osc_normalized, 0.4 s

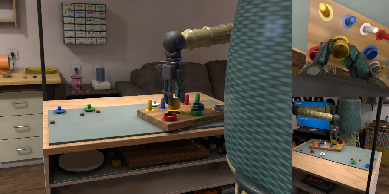R 566 -116 100, 2 -10 -100, -6 -99 10, 47. Camera -240 675 380, 76 -61 -24, -62 -79 2

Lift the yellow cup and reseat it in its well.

[0.000, -0.027, 0.001, 0.130, 0.017, 0.002, 0.34]
